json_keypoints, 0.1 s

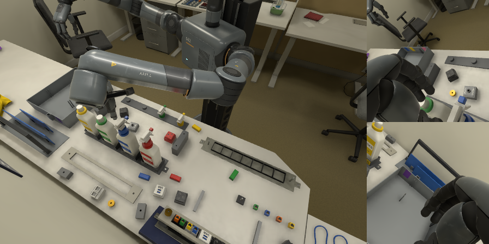R 549 -523 321, -1 0 -100, 88 48 -1, 37, tips 16 20 124, 26 73 125, 6 74 125, -13 40 67. L 609 99 316, 1 -2 -100, 24 97 -2, 36, tips 17 -21 124, 26 -73 125, 6 -73 124, -13 -40 66. Base. Camera 668 582 794, -37 -48 -79, -79 62 0
{"right": {"points": [550.4, -523.3, 440.6, 524.1, -536.6, 320.9, 574.2, -509.4, 320.4], "thumb": [16.2, 20.0, 123.7], "index": [25.9, 73.3, 125.2], "middle": [5.6, 73.7, 124.7], "ring": [-13.1, 40.1, 66.6]}, "left": {"points": [607.8, 101.4, 435.6, 615.1, 126.4, 315.1, 601.9, 71.9, 316.0], "thumb": [17.1, -20.6, 123.9], "index": [25.9, -73.3, 124.6], "middle": [5.6, -73.1, 124.2], "ring": [-13.1, -39.9, 66.3]}, "base": [0.0, 0.0, 0.000]}

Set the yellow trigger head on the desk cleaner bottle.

{"right": {"points": [550.2, -523.5, 440.6, 523.7, -537.0, 320.9, 574.2, -509.5, 320.4], "thumb": [16.1, 19.2, 123.7], "index": [25.8, 73.3, 125.2], "ring": [-13.1, 40.1, 66.7]}, "left": {"points": [607.6, 101.1, 435.5, 615.1, 126.2, 315.1, 601.8, 71.5, 316.0], "thumb": [17.5, -20.1, 124.0], "index": [26.0, -73.4, 124.5], "middle": [5.6, -73.2, 124.2], "ring": [-13.2, -39.9, 66.4]}, "base": [0.0, 0.0, 0.003]}
